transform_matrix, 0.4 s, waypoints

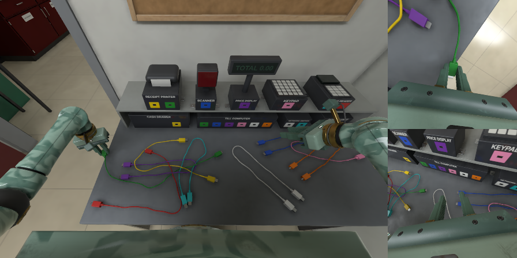R 429 -336 195, 58 36 -73, 52 -85 0, 33. L 440 404 32, -10 -5 -99, -33 94 -1, 18. Base. Head 0 53. Camera 120 0 627, 60 0 -80, 0 -100 0
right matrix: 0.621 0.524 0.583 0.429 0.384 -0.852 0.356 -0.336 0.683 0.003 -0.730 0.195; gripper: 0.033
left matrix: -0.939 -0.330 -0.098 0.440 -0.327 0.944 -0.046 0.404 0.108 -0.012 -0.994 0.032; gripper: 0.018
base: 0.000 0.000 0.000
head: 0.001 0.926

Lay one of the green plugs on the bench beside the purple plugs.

right matrix: 0.621 0.524 0.583 0.429 0.384 -0.851 0.357 -0.336 0.684 0.002 -0.730 0.195
left matrix: -0.984 0.134 -0.121 0.449 0.134 0.991 0.008 0.356 0.121 -0.009 -0.993 0.020; gripper: 0.000
